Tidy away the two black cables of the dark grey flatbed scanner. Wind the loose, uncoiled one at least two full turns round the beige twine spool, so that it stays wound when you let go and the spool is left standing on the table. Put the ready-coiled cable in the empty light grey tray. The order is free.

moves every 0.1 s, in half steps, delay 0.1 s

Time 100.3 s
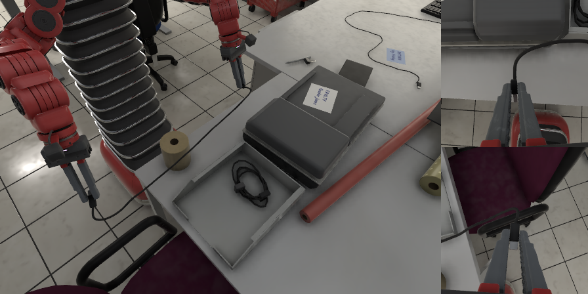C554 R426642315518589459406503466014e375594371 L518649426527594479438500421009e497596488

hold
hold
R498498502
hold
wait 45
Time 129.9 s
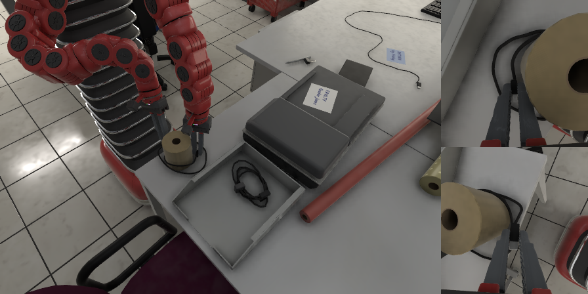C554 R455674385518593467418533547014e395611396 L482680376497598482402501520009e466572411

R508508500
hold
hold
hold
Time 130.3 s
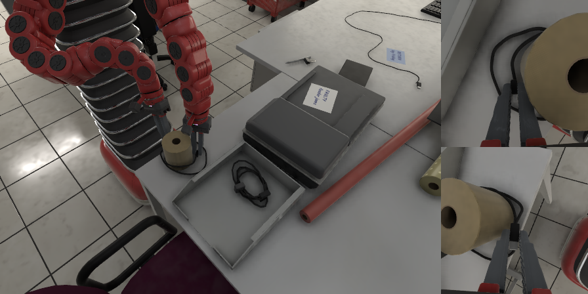C554 R456676385520591465419535547014e395613398 L482680376497598482402501520009e466572411

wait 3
R500498498 L498498498
R498498494 L498498494498500500500
R497498484 L495498486496498502500
R495498476 L493498480492498502500
R494500466 L492498471490496503500
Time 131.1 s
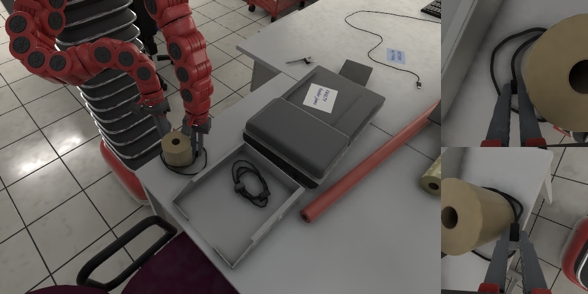C554 R456675383520591465419535547014e394613397 L481680374497598482402500520009e466572410

R495500458500500498500 L490498465486496503500
R493500451e487502485 L488500459486496503500e500510492
R493500449e487508491 L489500455484494503500e492518498
R493500449e489510491 L487500453484494503500e486520495
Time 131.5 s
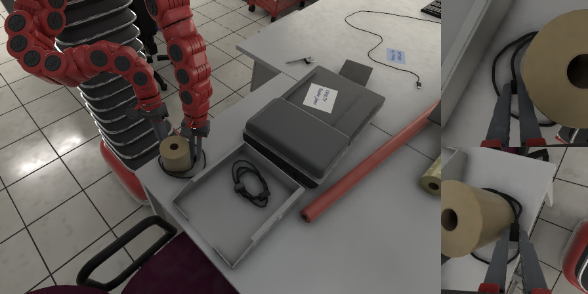C554 R455676377520592465419535547014e392613395 L480680369496597475402500518009e467573409

R491498449500500500500 L485500451482494503500e488522493
R489498449 L485500453482494503500
R489498449 L485500453482494503500
R491498449 L485500453484496503500
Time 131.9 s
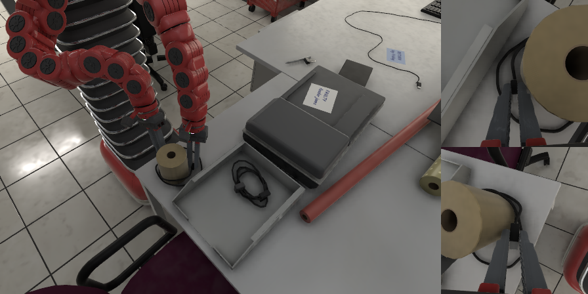C554 R454676369520592465419535547014e390613392 L479681361495594467401500514009e465576408

R491498451e493500486 L485500453484496503500
R493498455e495508492 L487500457486496501500
R494498464e496510496 L488500463486496501500
R498498472e498508496 L492498471
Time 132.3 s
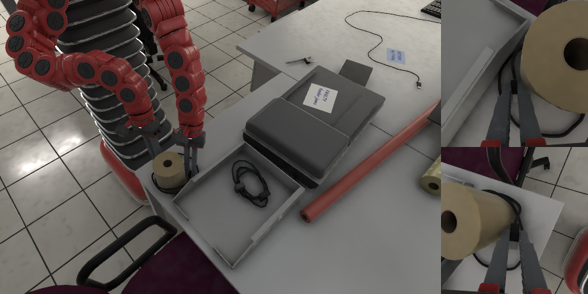C554 R452676361519592465419535547014e389613391 L477681354495591459401500512009e462579407

R499498480 L493498482492498502500
hold
L496498496
hold
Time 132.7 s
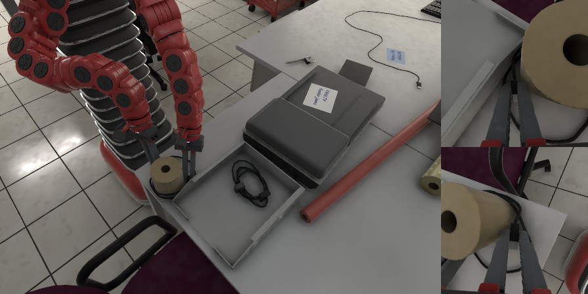C554 R451676358519592465419535547014e389613390 L476681351495589456401500510009e461581408

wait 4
R504498500 L498498502
R506498500 L500498502
R506498498
R508498498 L500498502
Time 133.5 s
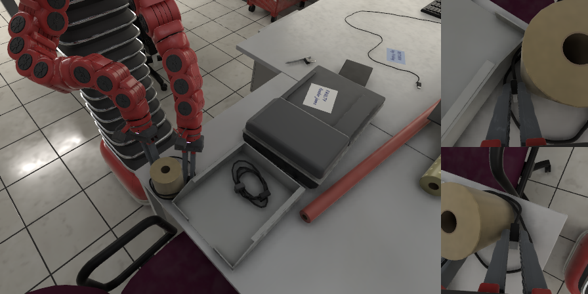C554 R451676358519592465419535547014e389613390 L476681351495589455401500510009e461581408

L500498504
hold
L498498504
hold
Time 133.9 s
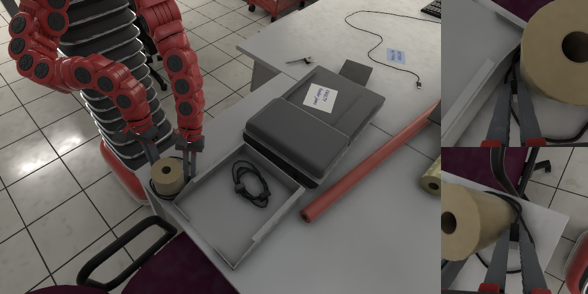C554 R452676357519592465419535547014e390613390 L477681351496589455400500510009e462581408

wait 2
R500498508502500498500
R495496514504500500500
R484494527510502503500
R476492539514502505500
R467490552520504505500
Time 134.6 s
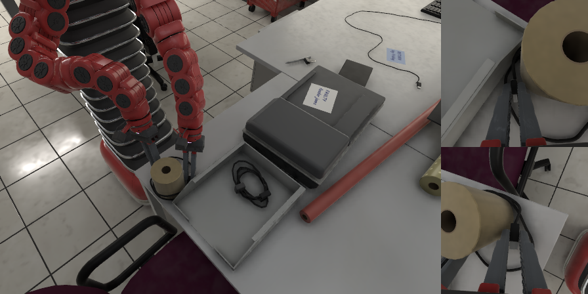C554 R451675359519592467419534549014e389613390 L477681351495589455401500510009e462581408

R464490562526504506500e486492497
R464488570532506506500e487486491
R467488576536508506500e491480483
R471488580538508508500e495480482
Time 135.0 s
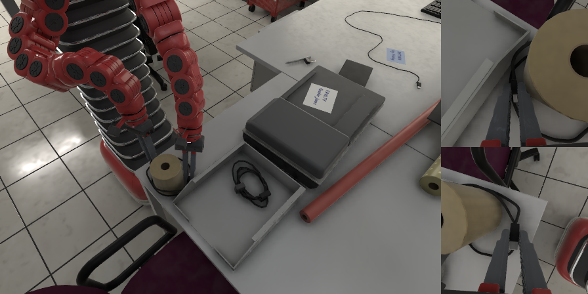C554 R446674368516596478420526554014e386612390 L476681351495589455401500510009e461581408

R475488581538508508500e499482480
R481488577534508508500e507482480
R488490571527508510500e513482483
R492492566519508511500e519478485
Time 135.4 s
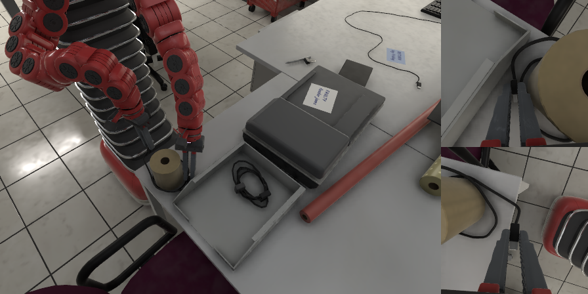C554 R442673380512599496422512561014e385609388 L476681351495589455401500510009e461581408

R496494558513506511500e523480487
R499496546509504509500e521486491
R500496534508504506500
R501498520506502504500
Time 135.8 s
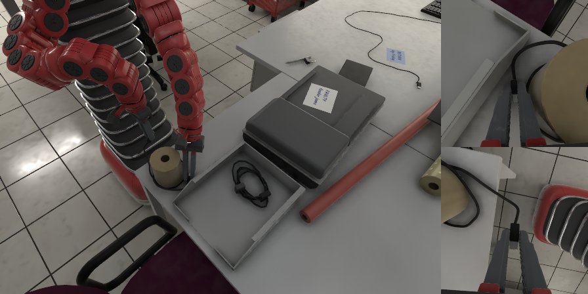C554 R441672388507600503424503564014e388606386 L476681351495589455401500510009e462581408

R499498512
R500498506
hold
hold
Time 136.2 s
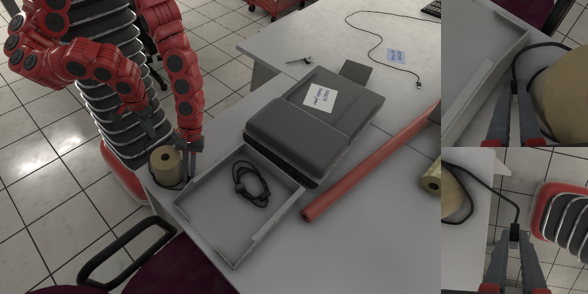C554 R441672389506600505424501565014e389606386 L476681351495589455401500510009e462581408

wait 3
R496498500500500498500 L502498504
R488498495502498496500
R475498488504494492500 L506500506
R463498482507492488500 L507500508
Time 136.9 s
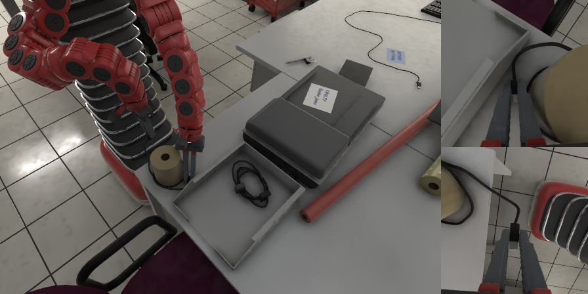C554 R441672389507600505424502565014e386606386 L477681351495589455401500510009e462581408

R453500475507488484500e424502505 L511500511
R448500471507488482500e417510513 L511500511
R446500469507486480500 L511502513
R444500469507486480500 L511502511
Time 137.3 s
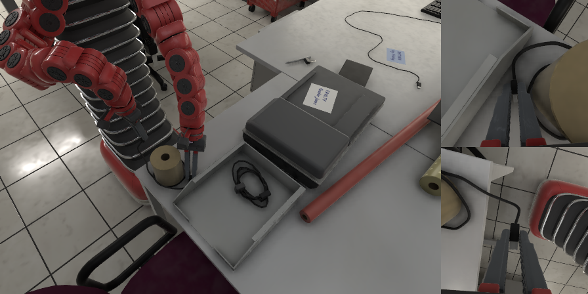C554 R434672385514599510420505560014e374607387 L478682352495589455401500510009e463582409

R446500471509486483500e429510514 L511502511
R448500473507488482500e439512514
R457500479507490486500e455516513
R469500486505492490500e471514510
